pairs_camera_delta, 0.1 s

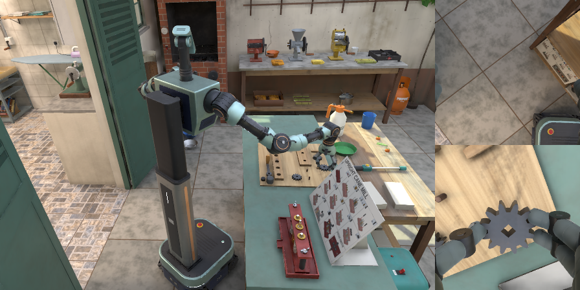R 598 118 1664, 4 85 53, 88 22 -42, 42, tips 0 -29 145, 12 27 146, -12 33 147. L -161 -410 2249, 34 58 74, 73 34 -60, 126, tips 0 75 145, 12 -74 147, -12 -74 147. Base. Camera 1100, -4 -85 -53

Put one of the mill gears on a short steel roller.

R: position x=-14 y=-47 z=-38 rotation rx=-0.5 ry=-10.6 rz=-6.6 grip=-15 thumb thumb_x=+0 thumb_y=+20 thumb_z=-6 index index_x=+0 index_y=-12 index_z=-3 middle middle_x=+0 middle_y=-20 middle_z=-4 | L: position x=-1 y=+0 z=+0 | base forward=+0 left=+0 turn_left=+0.0
